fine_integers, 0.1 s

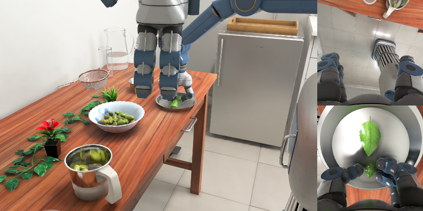R 600 -301 17, 0 0 -100, 100 -3 0, 21, tips 0 -23 107, 15 21 110, -15 21 110. L 394 385 385, 0 0 -100, 26 -97 0, 115, tips 0 72 116, 15 -71 117, -15 -71 117. Camera 245 757 512, 35 -83 -43, -92 -39 0
60013,-30098,1711,-22514,-21864,56,2142,0,-2342,10709,1524,2060,10966,-1525,2059,10966,39356,38505,38458,-31118,-4077,-75,11460,0,7196,11558,1522,-7066,11729,-1519,-7065,11729

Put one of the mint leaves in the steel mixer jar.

60070,-30113,1439,-22535,-21880,10,1363,0,-1942,10809,1524,1559,10967,-1525,1559,10966,39434,38478,38450,-31114,-4076,-63,11460,0,7197,11557,1522,-7066,11728,-1519,-7066,11729
